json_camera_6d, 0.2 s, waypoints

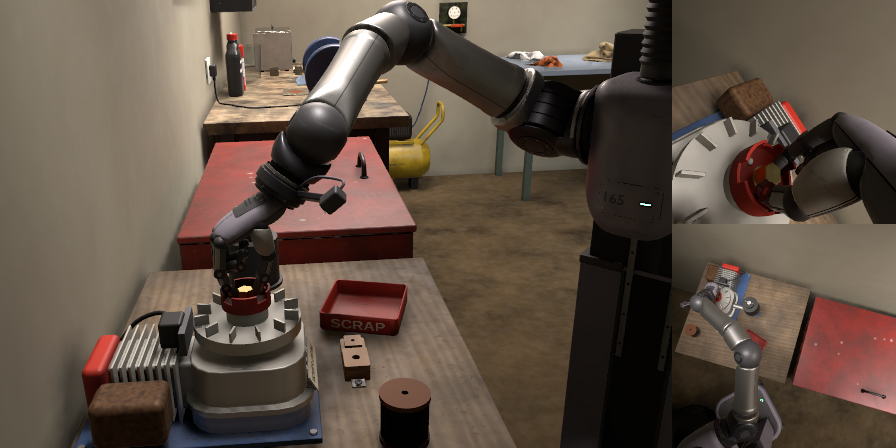R -108 76 785, 3 93 36, -97 11 -22, 8, tips 13 25 104, 13 53 105, 6 38 59, -8 35 51. Base. Camera 502, -3 -94 -35
{"arm": {"position": [-0.108, 0.076, 0.785], "rotation": [0.246, 0.339, -0.908, -0.969, 0.110, -0.221], "gripper": 0.008, "thumb": [0.013, 0.025, 0.104], "index": [0.013, 0.053, 0.105], "middle": [0.006, 0.038, 0.059], "ring": [-0.008, 0.035, 0.051]}, "base": [0.000, 0.000, 0.000]}

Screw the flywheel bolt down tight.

{"arm": {"position": [-0.108, 0.077, 0.785], "rotation": [0.245, 0.339, -0.908, -0.969, 0.110, -0.221], "gripper": 0.012, "thumb": [0.010, 0.023, 0.104], "index": [0.016, 0.056, 0.105], "middle": [0.006, 0.038, 0.059], "ring": [-0.008, 0.035, 0.051]}, "base": [0.000, 0.000, 0.000]}
